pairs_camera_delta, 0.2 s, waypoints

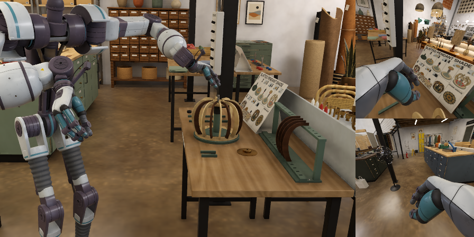R -296 45 1132, 54 84 7, -30 27 -92, 15, tips 21 40 154, 33 75 155, 9 75 155. L 203 -182 1929, 59 80 12, -26 32 -91, 14, tips 22 -41 153, 34 -75 155, 9 -75 154. Base. Camera 1437, 2 -96 -29

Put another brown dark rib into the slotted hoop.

R: position x=+0 y=+0 z=+0 grip=-1 thumb thumb_x=+0 thumb_y=+0 thumb_z=+0 index index_x=+0 index_y=+0 index_z=+0 | L: position x=+0 y=-9 z=-2 grip=-1 thumb thumb_x=+0 thumb_y=+0 thumb_z=+0 index index_x=-1 index_y=+0 index_z=+0 middle middle_x=+0 middle_y=+1 middle_z=+0 | base forward=+0 left=+0 turn_left=+0.0
